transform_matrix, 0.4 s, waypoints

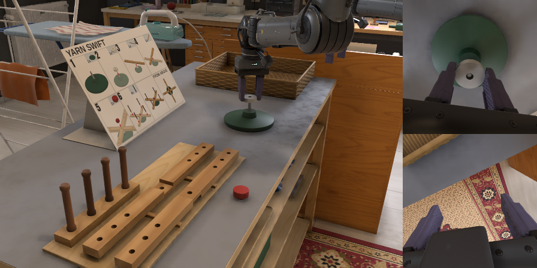R 300 -400 145, 0 0 -100, 0 -100 0, 94. L 378 31 89, 0 0 -100, 62 79 0, 43. Base. Camera -276 1023 503, 59 -69 -42, -76 -65 0
right matrix: 1.000 0.000 0.000 0.300 0.000 -1.000 0.000 -0.400 0.000 0.000 -1.000 0.145; gripper: 0.094
left matrix: -0.786 0.618 -0.001 0.378 0.618 0.786 0.003 0.031 0.002 0.002 -1.000 0.089; gripper: 0.043
base: 0.000 0.000 0.000

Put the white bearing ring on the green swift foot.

left matrix: -0.786 0.618 -0.001 0.377 0.618 0.786 0.002 0.030 0.002 0.001 -1.000 0.067; gripper: 0.033
